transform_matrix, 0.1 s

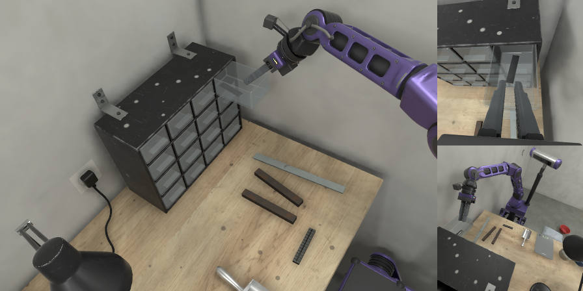R 700 -165 294, 68 15 -72, 0 -98 -20, 14. Camera 267 441 902, 46 -46 -76, -80 -59 -12
matrix: 0.734 0.003 0.679 0.700 -0.134 -0.980 0.149 -0.165 0.666 -0.200 -0.719 0.294; gripper: 0.014

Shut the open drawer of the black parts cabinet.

matrix: 0.687 0.014 0.727 0.671 -0.069 -0.994 0.085 -0.167 0.723 -0.109 -0.682 0.313
